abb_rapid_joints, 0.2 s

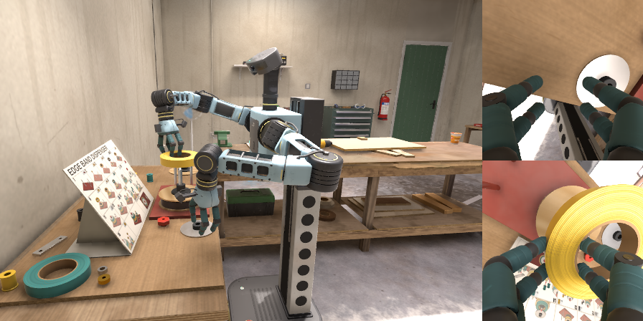R joints 109 9 -94 74 -61 89 117, 457 49 1045, -13 15 -98, -61 77 20, 28, tips 19 -21 130, 19 23 131, -19 24 131, -19 -22 130. L joints 118 109 -117 126 -88 86 -47, 338 390 908, 9 -20 -98, 39 -90 21, 44, tips 18 30 131, 19 -30 131, -19 -30 131, -19 30 131. Torso joints 655. Base. Camera 336 1197 1322, -13 -96 -26, -99 13 2
T_ROB_R: MoveAbsJ [109.4,8.7,-94.5,73.9,-60.8,88.8,116.7], vmax, fine, tool0;
T_ROB_R: g_MoveTo 28.3;
T_ROB_R: Set_thumb [19.0,-21.4,129.5];
T_ROB_R: Set_index [18.6,23.1,130.7];
T_ROB_R: Set_middle [-18.6,24.0,130.9];
T_ROB_R: Set_ring [-18.6,-21.5,130.1];
T_ROB_L: MoveAbsJ [117.7,108.5,-116.6,125.9,-88.0,86.3,-47.3], vmax, fine, tool0;
T_ROB_L: g_MoveTo 44.1;
T_ROB_L: Set_thumb [18.0,30.0,130.7];
T_ROB_L: Set_index [18.6,-30.3,131.3];
T_ROB_L: Set_middle [-18.6,-30.3,130.5];
T_ROB_L: Set_ring [-18.6,30.0,130.9];
Set_torso [654.5];
Set_base [0.0,0.0,0.0];

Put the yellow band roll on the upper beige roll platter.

T_ROB_R: MoveAbsJ [108.1,9.1,-95.0,74.5,-61.4,87.4,116.4], vmax, fine, tool0;
T_ROB_R: g_MoveTo 13.7;
T_ROB_R: Set_thumb [18.8,12.2,110.8];
T_ROB_R: Set_index [18.6,-25.7,94.8];
T_ROB_R: Set_middle [-18.6,-26.8,93.9];
T_ROB_R: Set_ring [-18.6,26.1,95.2];
T_ROB_L: Set_thumb [18.1,30.2,130.8];
T_ROB_L: Set_index [18.6,-30.2,131.4];
T_ROB_L: Set_middle [-18.6,-30.6,130.5];
T_ROB_L: Set_ring [-18.6,30.4,130.9];
